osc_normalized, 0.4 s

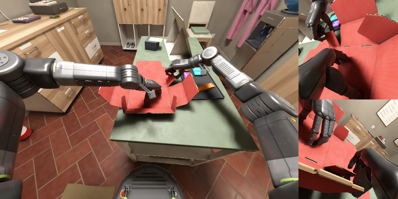R 664 -129 43, 14 33 -93, 16 92 35, 7, tips 18 31 106, 18 62 107, 7 44 74, -10 40 66, -21 39 59. L 515 -16 16, 2 -1 -100, -68 74 -2, 91, tips 15 6 125, 21 -100 126, 4 -100 125, -12 -101 121, -28 -100 105. Base. Head 0 41. Camera 167 0 441, 62 0 -78, 1 -100 0

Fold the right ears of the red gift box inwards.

[0.000, 0.003, -0.008, 0.000, 0.000, 0.000, 0.93, 0.000, 0.014, -0.009, 0.001, -0.025, -0.009, 0.000, 0.000, -0.013, 0.000, 0.000, -0.007, 0.000, 0.000, 0.000, 0.000, 0.000, 0.000, 0.000, 0.000, 0.000, -0.86, 0.000, 0.000, 0.000, 0.000, 0.000, 0.000, 0.000, 0.000, 0.000, 0.000, 0.000, 0.000, 0.000, 0.000, 0.000, 0.000, 0.000, 0.000, 0.000, 0.000]
